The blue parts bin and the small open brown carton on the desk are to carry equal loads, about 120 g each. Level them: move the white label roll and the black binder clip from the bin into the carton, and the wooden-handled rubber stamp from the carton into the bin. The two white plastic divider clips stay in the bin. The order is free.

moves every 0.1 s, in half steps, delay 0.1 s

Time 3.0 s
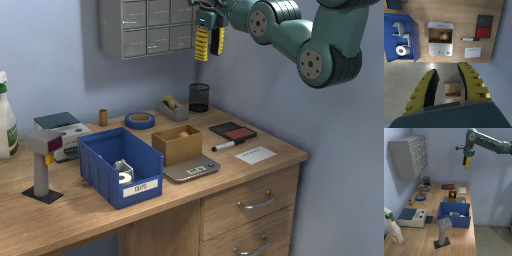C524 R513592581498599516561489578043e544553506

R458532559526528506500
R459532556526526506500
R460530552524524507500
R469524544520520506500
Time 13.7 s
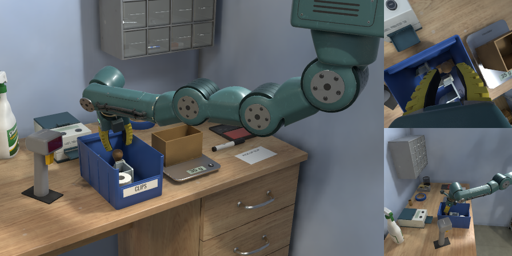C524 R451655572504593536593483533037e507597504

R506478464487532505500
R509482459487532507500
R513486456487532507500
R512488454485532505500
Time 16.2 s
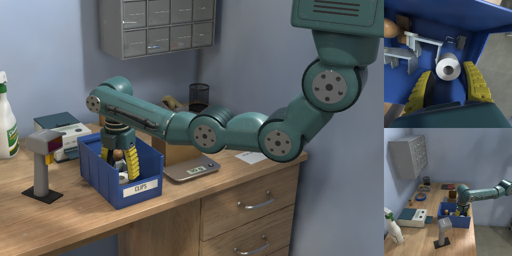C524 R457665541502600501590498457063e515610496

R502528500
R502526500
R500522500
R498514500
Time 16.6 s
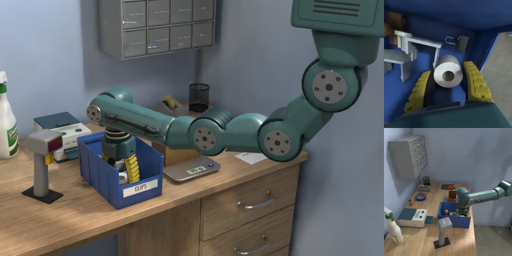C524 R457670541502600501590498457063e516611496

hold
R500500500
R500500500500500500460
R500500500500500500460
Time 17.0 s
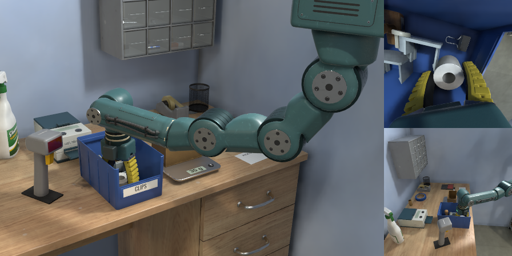C524 R457672541502600501590498457063e515612496

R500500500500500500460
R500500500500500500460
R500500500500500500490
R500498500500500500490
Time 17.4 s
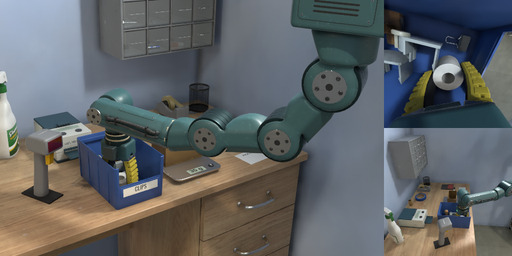C524 R457671541502600501590498457055e516612496

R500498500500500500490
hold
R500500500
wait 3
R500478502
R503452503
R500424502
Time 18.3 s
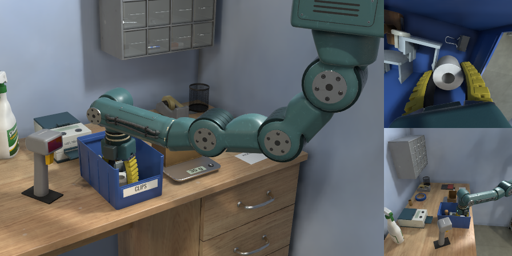C524 R457668541502600501590499457057e516611496

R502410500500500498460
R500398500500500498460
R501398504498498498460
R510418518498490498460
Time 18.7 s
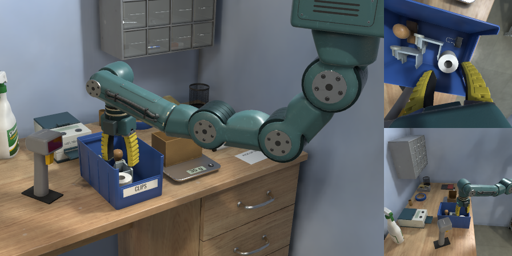C524 R457651542502600502590499457054e515606496

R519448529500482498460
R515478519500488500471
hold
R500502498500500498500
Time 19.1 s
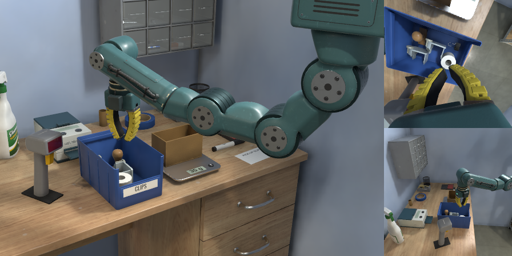C524 R460639546502600501594499465002e515601499

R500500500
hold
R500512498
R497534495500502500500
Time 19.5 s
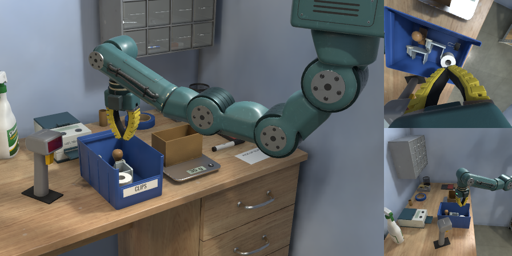C524 R460639546502600501594498465000e514601499

R495560489500506500500
R495578485500506502500
R495574485502506502500
R495556489502506500500
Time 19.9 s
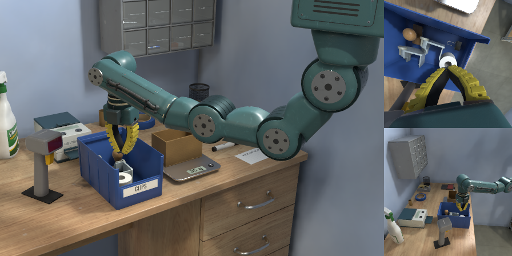C524 R459653543502600501592498462000e516608497

R495534495500504500540
R498514498500500502540
R500502500500500502540
R502500500500500500540
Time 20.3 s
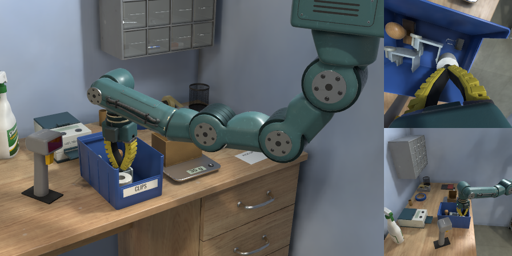C524 R458659542502600502592498460000e516609496

R500500502500500500540
R500500500500500500540
R500500500500500500540
R500500500500500500530
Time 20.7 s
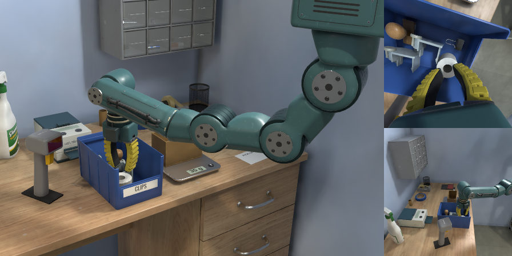C524 R458659542502600502591499460040e516609496

hold
hold
hold
hold
hold
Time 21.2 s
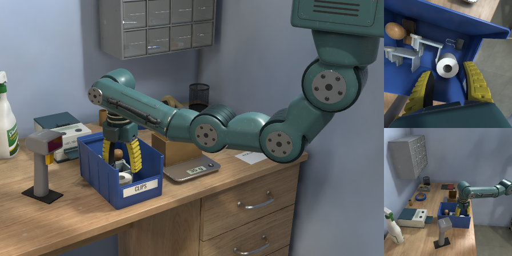C524 R458659542502600502591499460064e516609496

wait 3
R495514497
R493528495
R495532495502500498500
R498528498
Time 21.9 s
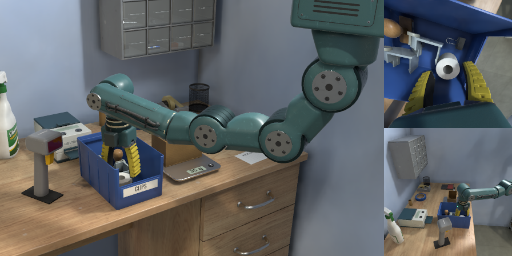C524 R457664541503600502591498459064e516610496

R498526500
R500528500
R500528500
R500524500
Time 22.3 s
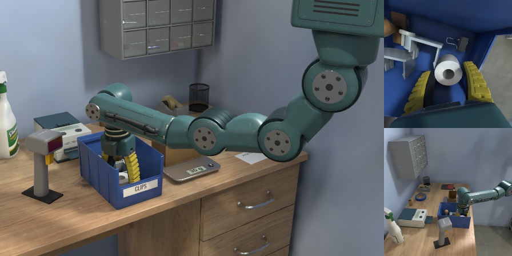C524 R457670541504600502591498460064e515611496

R500512500
hold
R500500500
R500500500500500500460
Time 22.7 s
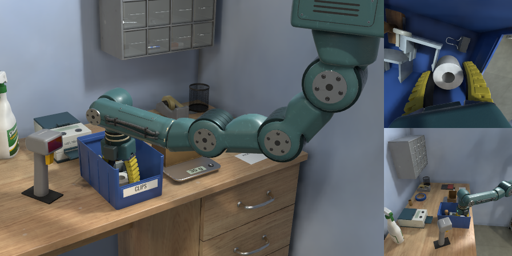C524 R457671541503600502591498460064e515612496

R500500500500500500460
R500500500500500500460
R500500500500500500490
R500500500500500500490
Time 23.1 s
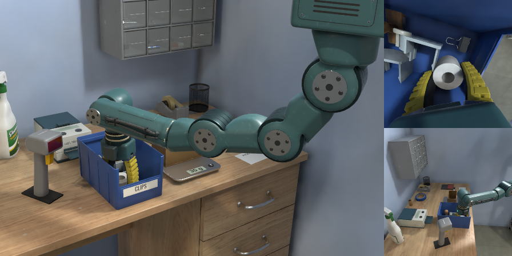C524 R457671541503600502591498460055e516612496

R500500500500500500490
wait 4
R502478502
R502454502
R500428502
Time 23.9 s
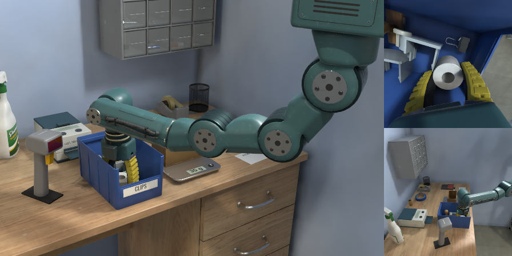C524 R458670541503600502591498460055e516612495

R498412502
R498398502
R501398504
R509414514498492500500
